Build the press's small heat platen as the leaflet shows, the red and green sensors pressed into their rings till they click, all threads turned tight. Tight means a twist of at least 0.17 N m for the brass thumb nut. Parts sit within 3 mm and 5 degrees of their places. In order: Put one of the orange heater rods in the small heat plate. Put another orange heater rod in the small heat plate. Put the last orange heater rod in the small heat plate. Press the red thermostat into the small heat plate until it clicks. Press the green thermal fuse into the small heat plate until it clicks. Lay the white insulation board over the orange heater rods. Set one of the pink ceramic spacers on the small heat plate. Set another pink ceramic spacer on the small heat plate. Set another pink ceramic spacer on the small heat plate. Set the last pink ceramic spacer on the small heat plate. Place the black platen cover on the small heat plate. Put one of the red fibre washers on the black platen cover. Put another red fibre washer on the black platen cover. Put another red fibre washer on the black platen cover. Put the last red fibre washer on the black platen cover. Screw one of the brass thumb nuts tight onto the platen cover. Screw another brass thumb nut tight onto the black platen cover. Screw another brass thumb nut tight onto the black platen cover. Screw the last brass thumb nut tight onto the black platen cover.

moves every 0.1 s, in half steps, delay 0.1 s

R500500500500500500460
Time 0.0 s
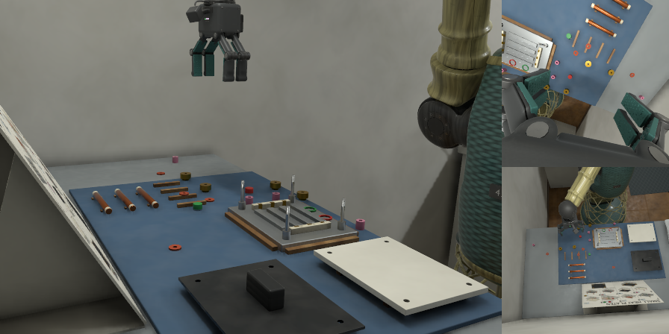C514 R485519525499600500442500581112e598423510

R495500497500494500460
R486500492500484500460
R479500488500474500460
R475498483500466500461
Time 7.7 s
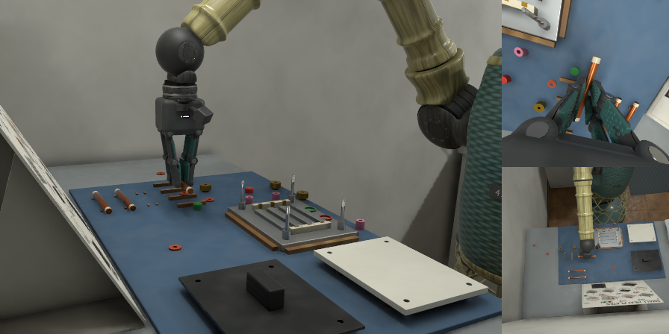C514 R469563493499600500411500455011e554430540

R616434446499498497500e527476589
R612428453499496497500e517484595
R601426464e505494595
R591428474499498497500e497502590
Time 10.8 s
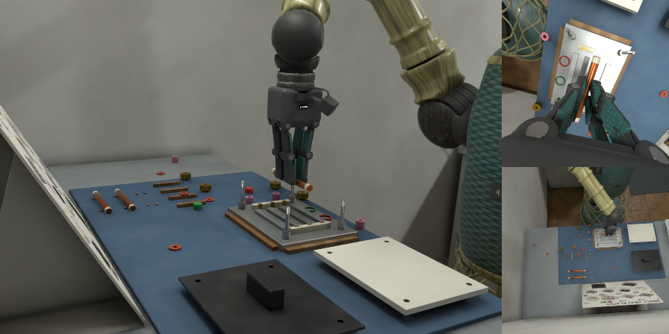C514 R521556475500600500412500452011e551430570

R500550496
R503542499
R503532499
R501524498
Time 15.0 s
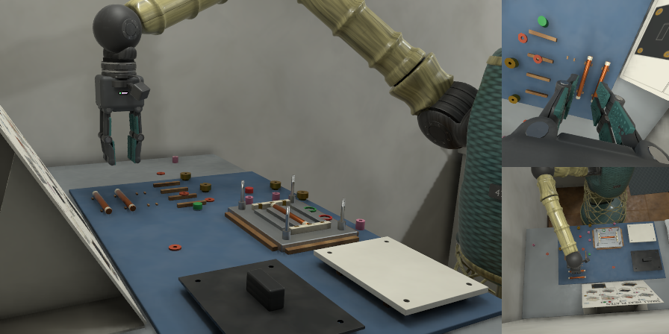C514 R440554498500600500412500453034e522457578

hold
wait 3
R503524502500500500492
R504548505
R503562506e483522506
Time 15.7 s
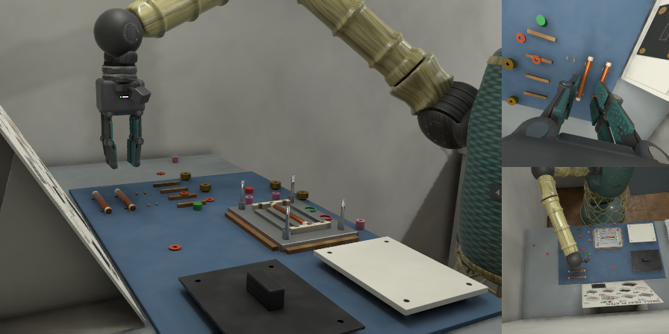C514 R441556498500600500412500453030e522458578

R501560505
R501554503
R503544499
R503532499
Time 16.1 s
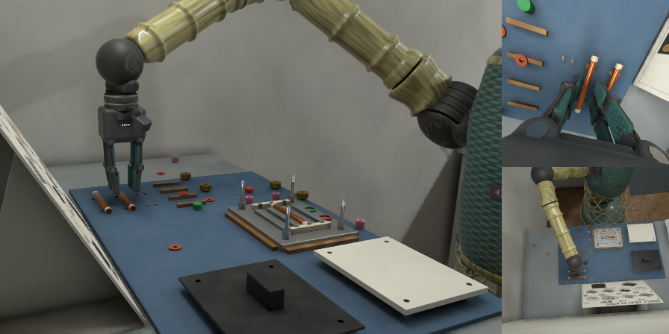C514 R441569499500600500412500453026e518462577

R502520501
R500510500
hold
hold
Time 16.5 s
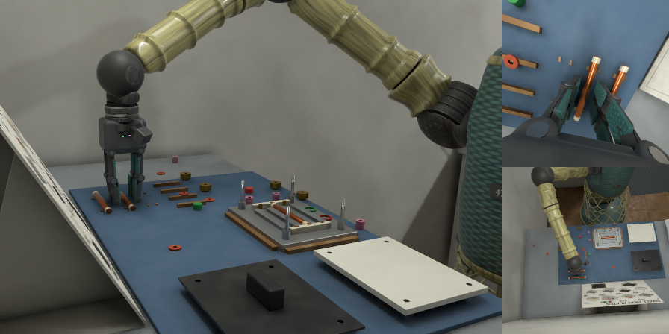C514 R441574499500600500412500453026e517464577

hold
R500500500500500500481
hold
hold
R503498499
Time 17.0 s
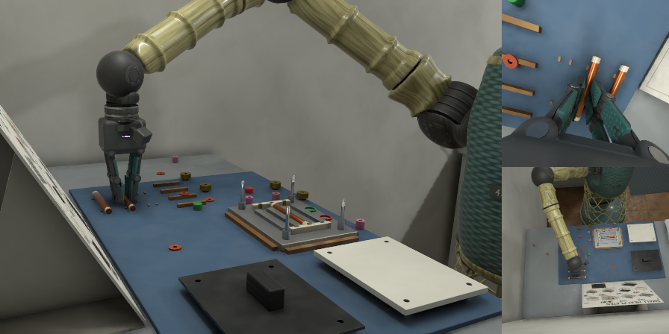C514 R441574499500600500412500453013e517464577

hold
R501498498500500500495
hold
hold
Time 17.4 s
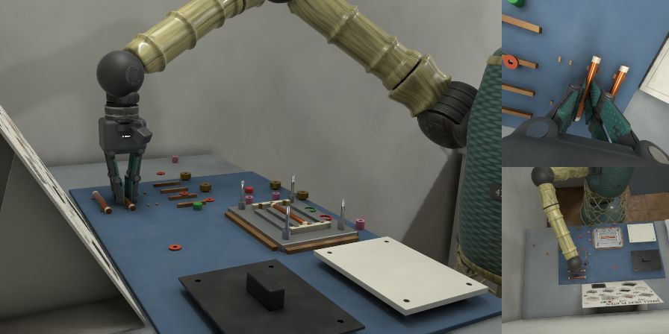C514 R441574499500600500412500453011e517464577

R502468501
R505436499
R521414491
R542414483
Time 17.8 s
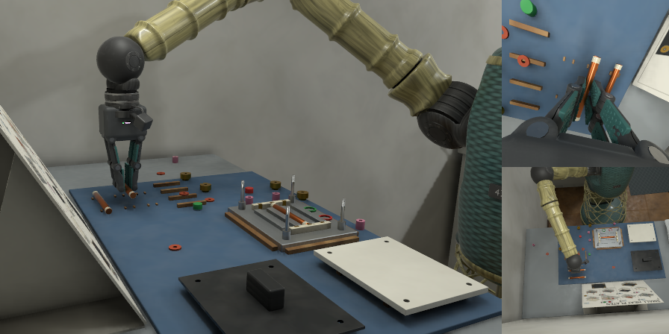C514 R442565499500600500412500453011e519461578

R566434473e538458510
R587460465
R598482462
R601494461
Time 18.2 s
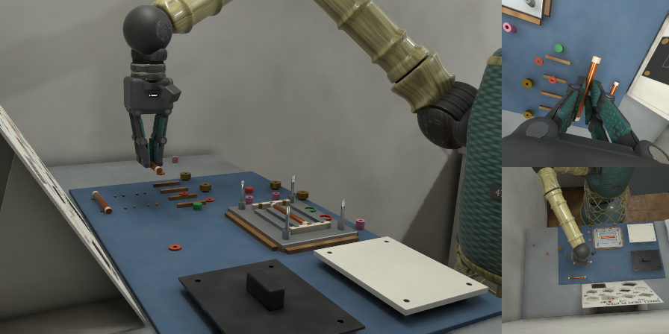C514 R455554494499600500412499453011e527452579

R601500461
R598500462
R598500462e529472489
R601498461e529474486
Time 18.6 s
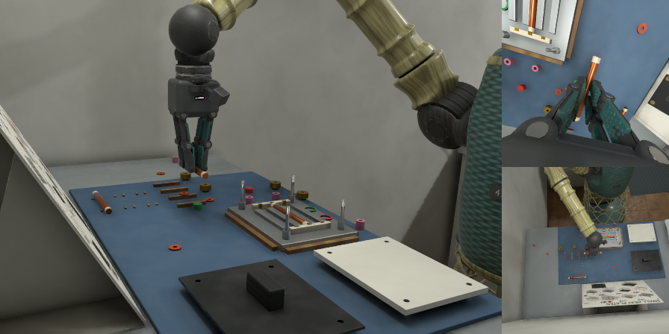C514 R479553485499600500412500453011e535443577

R601500461
R601500461
R599500460
R591498462
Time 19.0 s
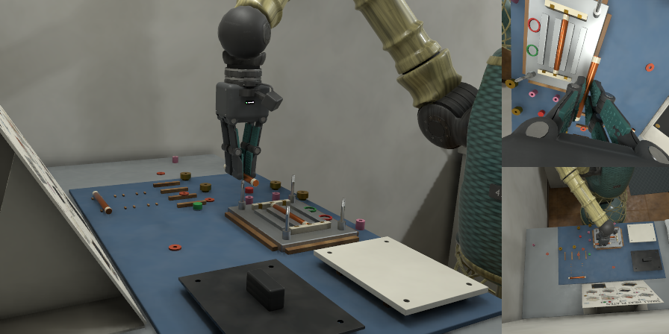C514 R501553476500600500412500453011e543437572

R574498471
R551500479
R524500491
R506500497
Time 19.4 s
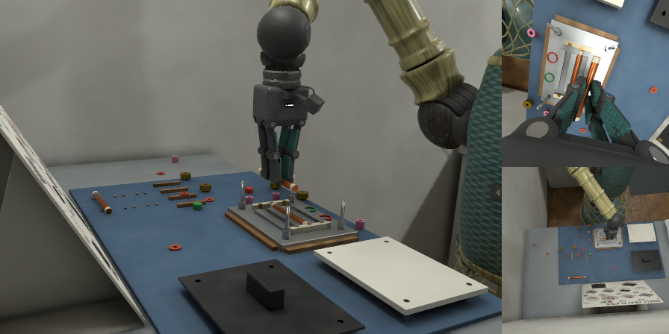C514 R514553471500600500412500453011e549432567

hold
hold
hold
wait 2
R500520500
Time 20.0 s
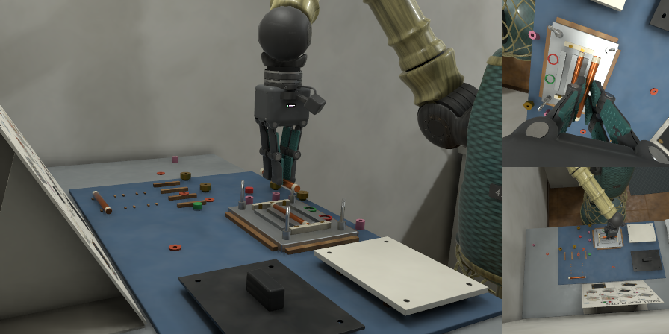C514 R515553471500600500412500453011e549432567

R500542500
R500552500e479514484
R499550502
R501540503
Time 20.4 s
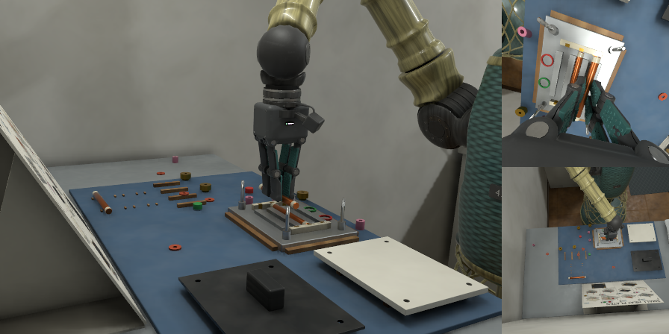C514 R515562471500600500412500453011e546434564

R502530501
R501522498
R501516498499498502500
R500510500
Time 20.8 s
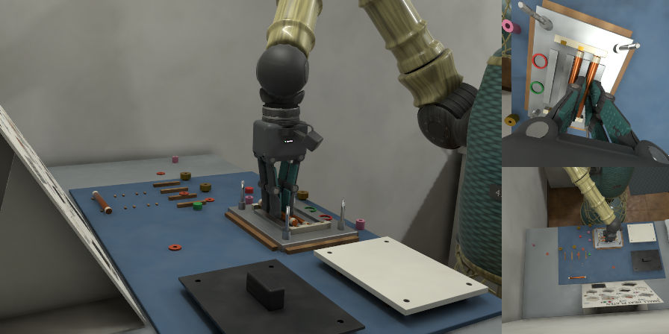C514 R515568471500600500412500453011e544435560

R502502501500500500500
hold
hold
R500500500500500500510
R500500500500500500505
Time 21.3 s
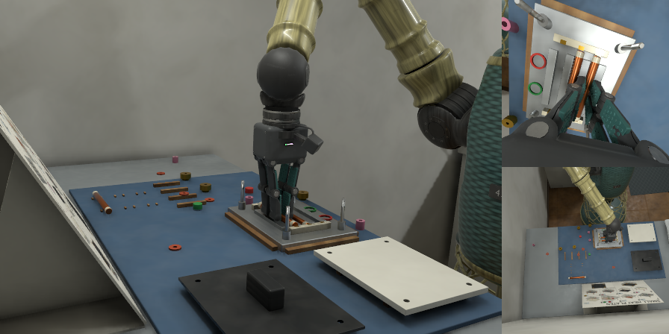C514 R515570471500600500412500452011e543436560

hold
hold
hold
hold
R498468499
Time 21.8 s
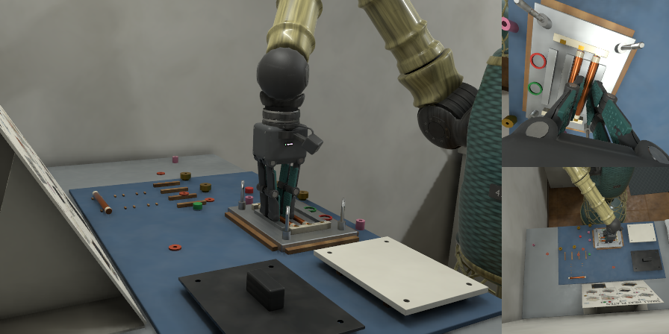C514 R515570471500600500412500452016e543436560

R490436501
R465424510
R435436518500500500518
R408462524
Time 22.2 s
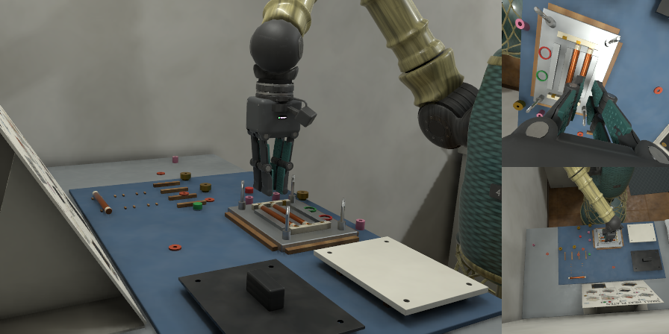C514 R510557472500600500412499452016e546434566

R399486528e462530527
R394500529e457536519
R391502530e458536513
R391502530e460536509
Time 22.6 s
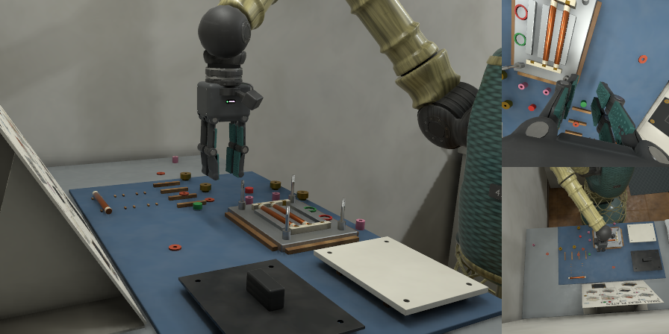C514 R490554478500600499412500452034e539440572

R392500528e462536506
R394500529502502501500e462536501
R394500529
R395502527
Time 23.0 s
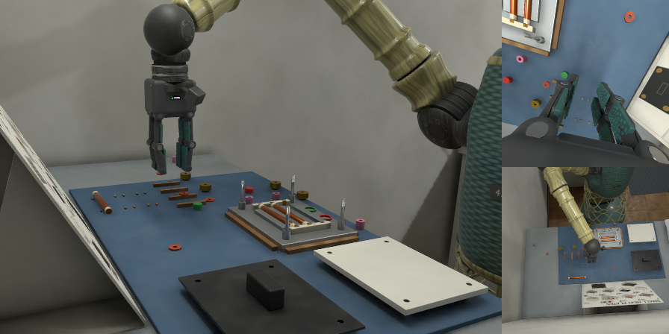C514 R467553484501600500412501453034e530448574

R392500528
R395500527
R400500526
R419500521
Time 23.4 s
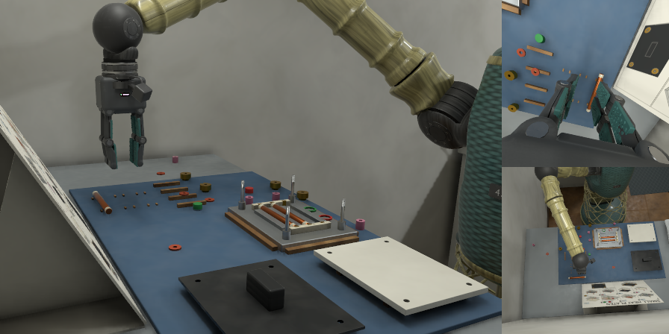C514 R440554491501600500412501453034e522457572

R445500512
R474498506
hold
hold
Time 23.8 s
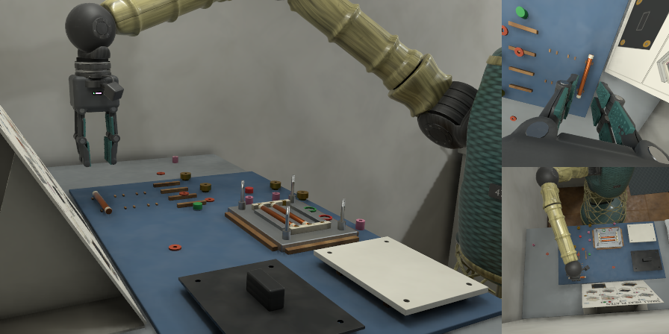C514 R430554494501600500412501453034e517463570

hold
R501500498
hold
hold
R503524499500500500492
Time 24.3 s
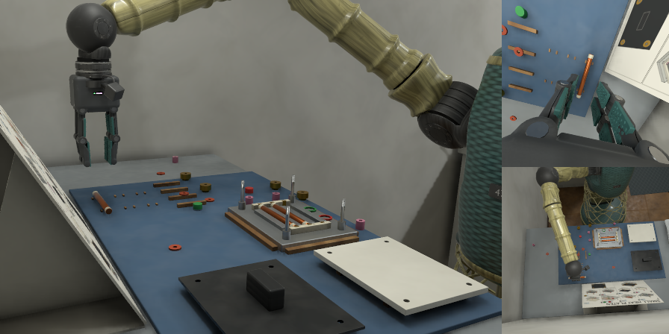C514 R430554494500600500412500453034e517462570

R504548500e487520506
R504562500e484524507
R503562502e487520502
R503552499499500502500
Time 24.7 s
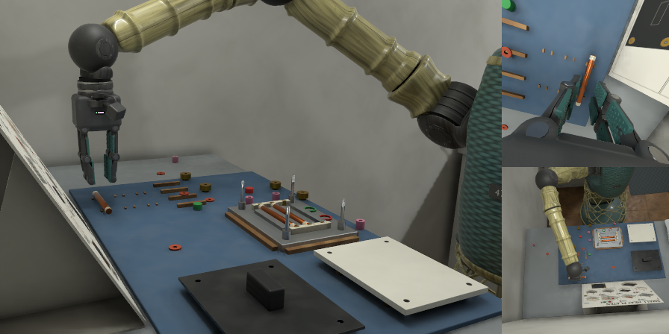C514 R431564494500600500412500453026e515466570

R503542499
R502532501
R500524500
R501510498
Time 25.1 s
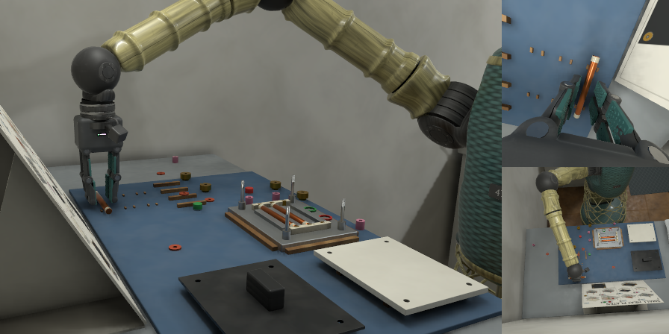C514 R431573494500600500412500453026e513469569

hold
hold
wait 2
R500500500500500500481
hold
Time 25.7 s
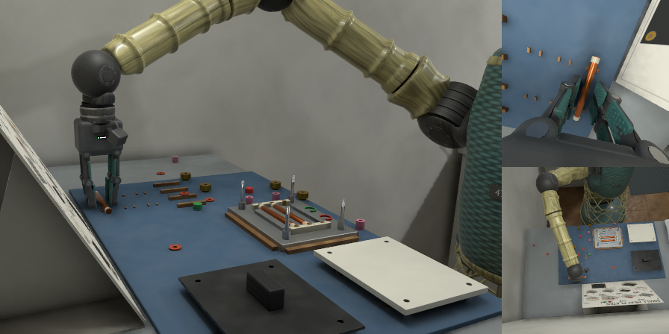C514 R431574494500600500412500453026e512469569

hold
R503498499
hold
hold
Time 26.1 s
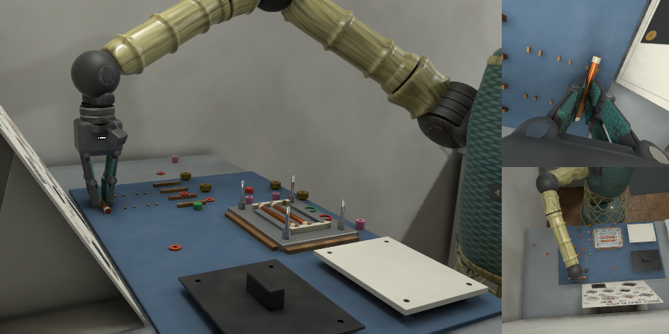C514 R431574494500600500412500453011e512469569

R500498500500500500495
hold
hold
hold
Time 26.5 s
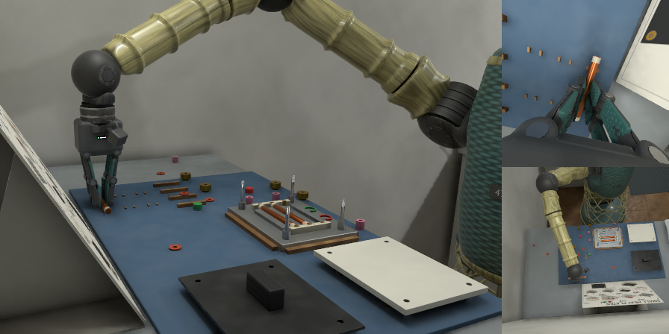C514 R431574494500600500412500453011e512469569

R503466499
R508432498
R527410493
R550414489
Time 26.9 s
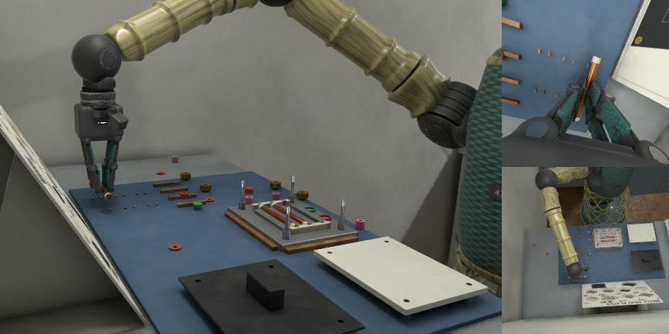C514 R431567494500600500412499453011e514466570

R577438486
R599464483e542452527
R609484479
R611496478
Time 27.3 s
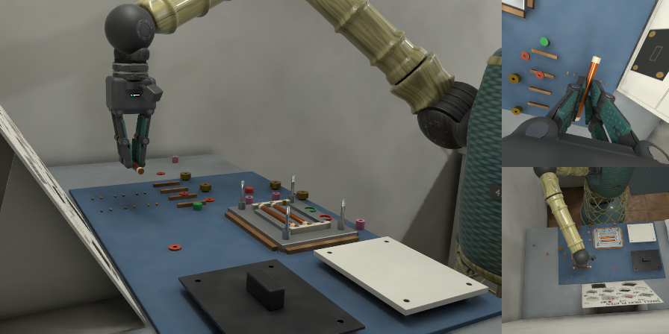C514 R450553491499600500412499453011e524455575

R613500479
R610500480
R610500480
R613500479
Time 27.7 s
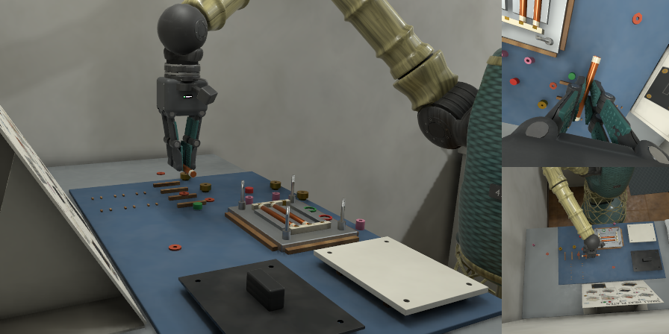C514 R474553486499600500412499453011e533445577

R611498478e536470502
R611500478
R610500480
R610500480
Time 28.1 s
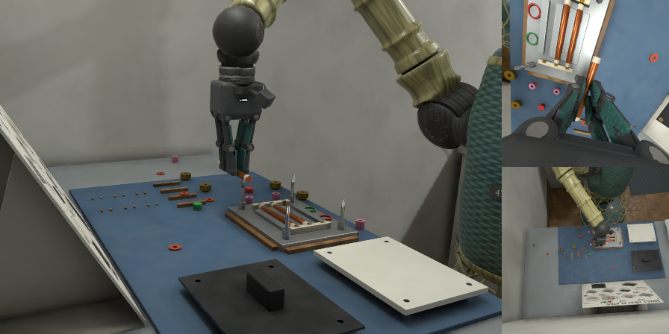C514 R498553482499600500412499453011e542437577

R610500480
R604500479
R582498482
R557500489
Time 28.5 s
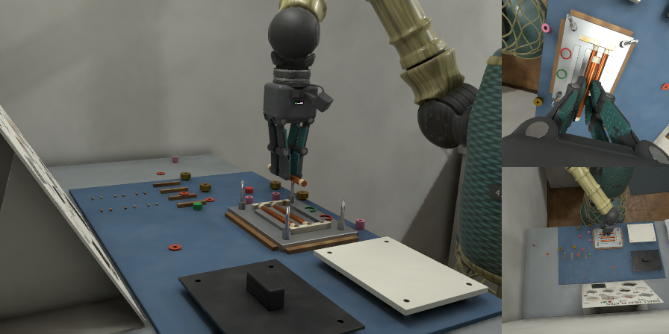C514 R521553478499600500412499453011e552430574

R529500494
hold
R501500498
hold
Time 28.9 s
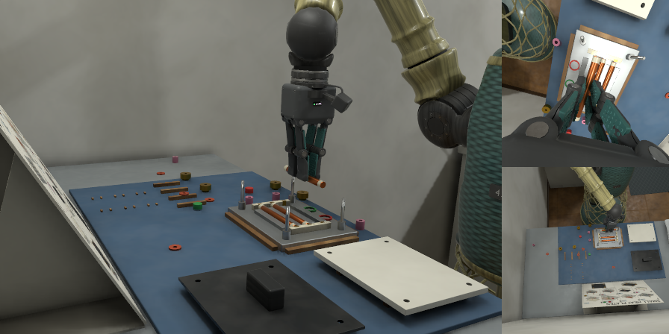C514 R527553477500600500412500453011e555428572

R500500500500498500500
hold
hold
hold
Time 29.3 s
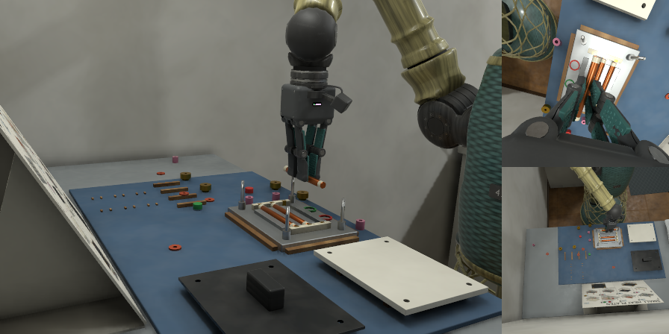C514 R526553477500600500412500452011e555428573

R501520498
R501540498
R500552500
R500548500500502500500e479512476
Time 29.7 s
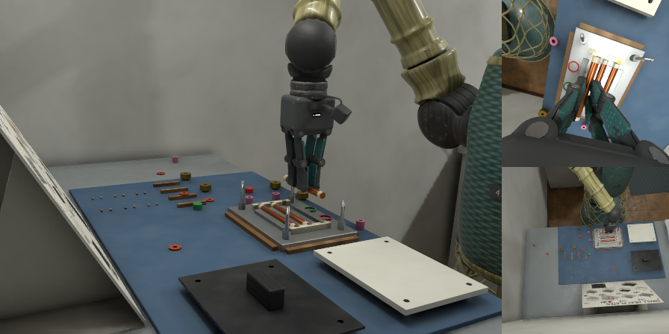C514 R526559477500600500412500452011e554429570

R502540501
R500530500
R500522500
R502516501
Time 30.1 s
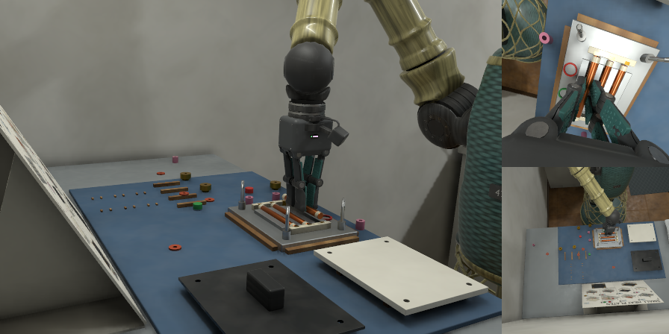C514 R526567477500600500412500453011e550431565

R500508500
hold
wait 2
R503500499500500500510
R503500499500500500505
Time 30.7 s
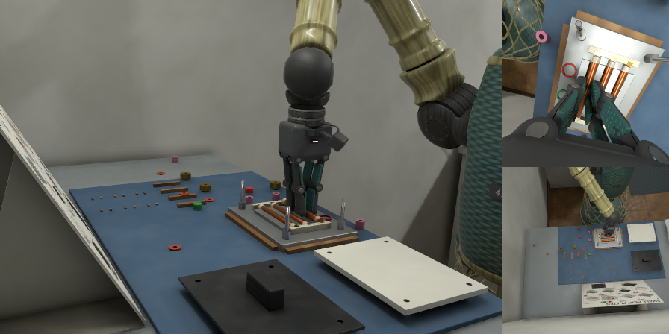C514 R526569477500600500412500453011e549431564

R500500500
hold
hold
hold
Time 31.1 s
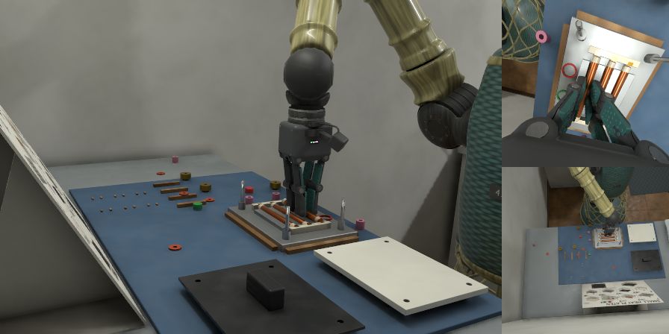C514 R526569477500600500412500453013e549431564

hold
hold
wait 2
R500470500
R500440500
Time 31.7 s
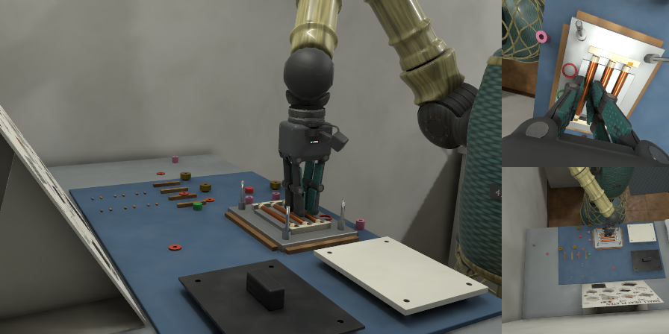C514 R526569477500600500412500453016e549431564

R503418499
R503414499500500500530
R500428500
R500450500
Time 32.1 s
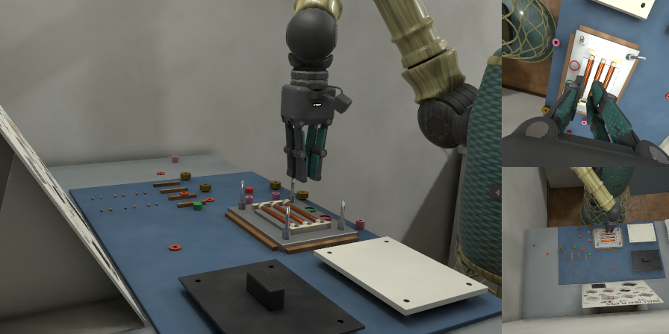C514 R526551477500600499412499453021e555428572

R501476498
hold
R500500500
hold
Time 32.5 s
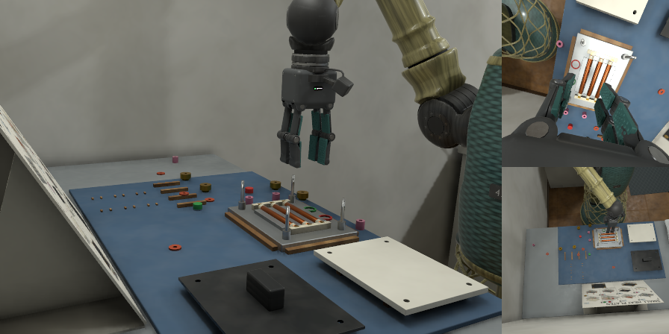C514 R527547477500600500412500453046e557427576

hold
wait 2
R498502503503498499500
R497506510504498498500e502498492
R496510516505498496500e512492484
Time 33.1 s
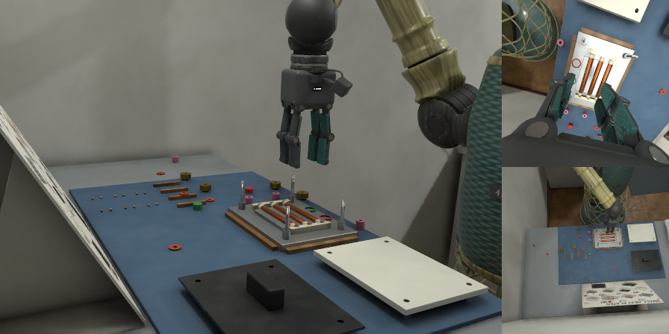C514 R526547478501600501412501452046e557427575

R494512522507498495500e521486475
R491514527508498493500e525484468
R488514532508500493500e531482462
R484512539508500493500e537480459
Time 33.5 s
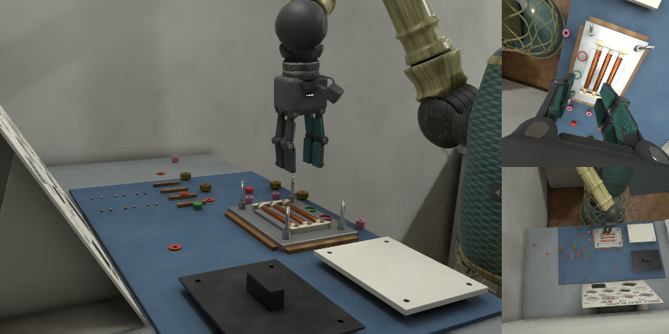C514 R524550483505600506413507451046e561425571

R481510545509500492500e544478451
R480506546509500492500e547478446
R477500549507500492500e553478443
R476492551504500493500e556478442
